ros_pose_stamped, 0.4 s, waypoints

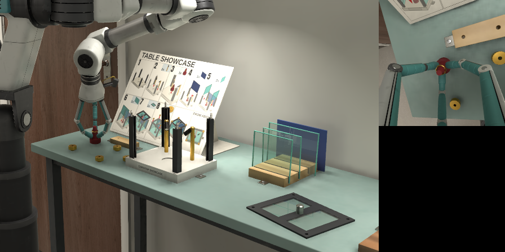R 422 -52 33, 32 12 -94, -88 -34 -34, 14, tips 0 -13 197, 12 8 198, -11 7 198. Base. Camera -1341 -937 637, 91 29 -28, 31 -95 1
pose: {position: {x: 0.4218, y: -0.0516, z: 0.0327}, orientation: {x: -0.811, y: 0.558, z: -0.098, w: 0.142}}
gripper: {position: 0.0141}
thumb: {thumb_x: 0.0000, thumb_y: -0.0130, thumb_z: 0.1972}
index: {index_x: 0.0118, index_y: 0.0076, index_z: 0.1979}
middle: {middle_x: -0.0112, middle_y: 0.0071, middle_z: 0.1977}
base: {forward: 0.0000, left: 0.0000, turn_left: 0.000}

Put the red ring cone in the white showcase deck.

pose: {position: {x: 0.4222, y: -0.0510, z: 0.0654}, orientation: {x: -0.811, y: 0.558, z: -0.099, w: 0.143}}
gripper: {position: 0.0221}
thumb: {thumb_x: 0.0000, thumb_y: 0.0084, thumb_z: 0.1893}
index: {index_x: -0.0181, index_y: -0.0115, index_z: 0.1830}
middle: {middle_x: 0.0183, middle_y: -0.0113, middle_z: 0.1828}
